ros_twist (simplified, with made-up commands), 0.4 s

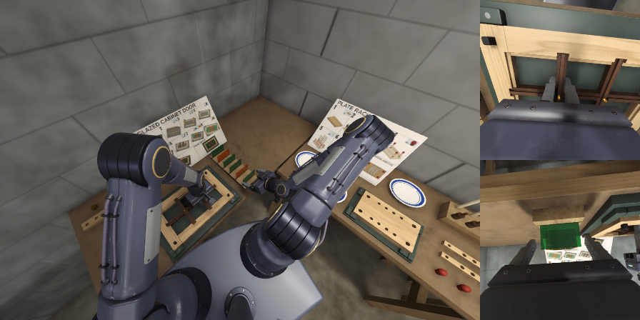R 367 -274 54, 78 24 -57, -29 96 0, 98. L 379 -15 15, 0 0 -100, -30 95 0, 17. Base. Camera 37 -36 768, 52 -27 -81, -46 -89 0

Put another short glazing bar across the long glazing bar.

right_twist: {linear: {x: 0.013, y: 0.004, z: -0.010}, angular: {x: 0.00, y: 0.00, z: 0.00}}
right_gripper: {position: 0.098}
left_twist: {linear: {x: 0.000, y: 0.000, z: 0.000}, angular: {x: 0.00, y: 0.00, z: 0.00}}
left_gripper: {position: 0.009}
cmd_vel: {linear: {x: 0.000, y: 0.000}, angular: {z: 0.000}}
